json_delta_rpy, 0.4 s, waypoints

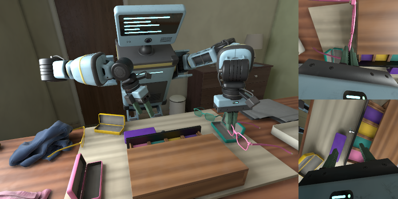R 473 -91 973, -1 35 -94, 84 52 19, 66. L 640 197 955, 3 9 -100, -29 -95 -9, 3. Base. Camera 1038 -188 1277, -90 19 -39, 22 97 -5

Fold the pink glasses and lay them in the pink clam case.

{"right": {"position": {"x": 23.4, "y": 30.6, "z": 47.2}, "rotation": {"roll": 14.0, "pitch": -18.1, "yaw": 24.2}}, "left": {"position": {"x": -70.2, "y": -66.5, "z": 36.1}, "rotation": {"roll": -13.7, "pitch": 1.6, "yaw": 4.0}}}
